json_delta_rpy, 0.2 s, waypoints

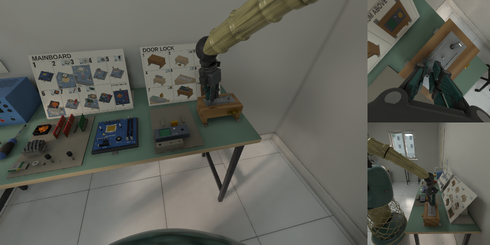R 798 -14 915, 18 -18 -97, -67 -74 1, 14. Camera 132 14 1343, 73 12 -68, 16 -99 0

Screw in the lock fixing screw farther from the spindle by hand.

{"arm": {"position": {"x": 4.0, "y": 5.8, "z": -0.7}, "rotation": {"roll": 0.5, "pitch": 0.0, "yaw": 29.2}}}
